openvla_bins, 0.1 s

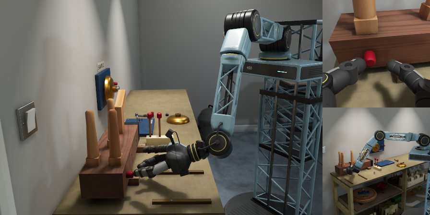R -67 211 999, -92 32 21, 15 -18 97, 34, tips 0 -30 175, 30 111 168, 0 27 178, -30 110 169. Camera 1411, -2 -97 -25

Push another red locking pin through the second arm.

130 116 136 114 142 127 60 128 128 128 128 129 128 128 128 128 128 131 126
